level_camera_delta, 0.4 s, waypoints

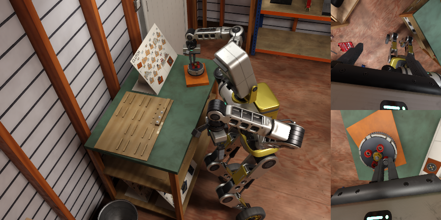R 43 1398 1656, 1 100 -3, -99 2 10, 11. L 93 1060 737, 0 100 0, -24 0 97, 110. Base. Camera 1527, -7 75 66, 100 10 0

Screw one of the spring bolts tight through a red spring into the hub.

R501500500500551498496 L500500500
